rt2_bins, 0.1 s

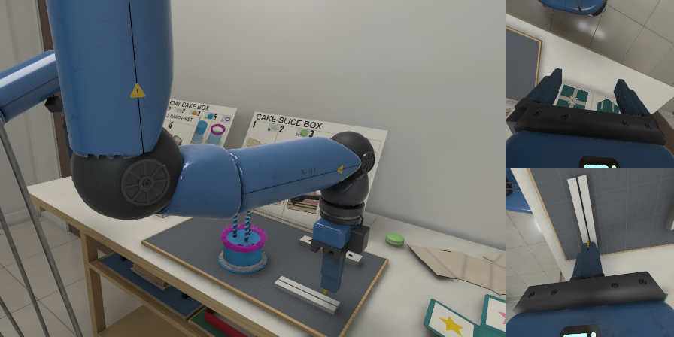R 350 -380 63, 0 0 -100, 98 -21 0, 1. L 393 211 187, 0 0 -100, 0 100 0, 94. Base. Camera -149 -434 413, 88 37 -30, 40 -92 4

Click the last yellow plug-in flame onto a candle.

0 131 139 136 128 128 128 255 128 128 128 128 128 128 0 128 128 128
